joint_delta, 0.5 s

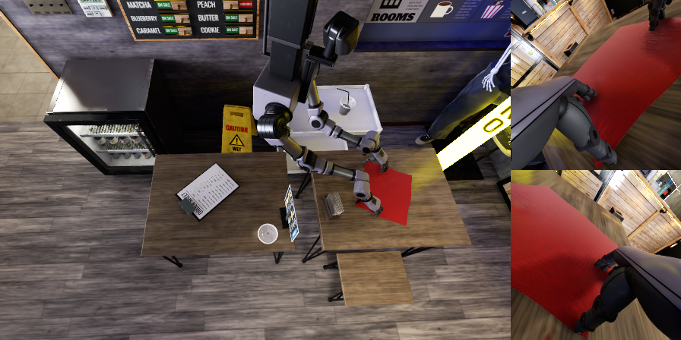R joints 29 -13 57 -13 -49 2, 645 -140 754, 1 0 -100, 100 9 1, 96, tips 16 -12 123, 26 105 124, 5 109 125, -16 106 122, -40 102 103. L joints 24 -14 66 -8 -53 -8, 619 130 753, 2 0 -100, -98 20 -2, 96, tips 15 12 123, 26 -106 124, 5 -109 125, -16 -106 122, -40 -102 103. Torso joints 450. Base. Camera 238 -866 2200, -17 41 -90, 91 41 2

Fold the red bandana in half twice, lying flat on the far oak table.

R549499479502438509500t500499500i500501500m500493501r500500500l500500500 L550497476477439542500t501501501i500500500m500507501r500500500l500500500 B500500500
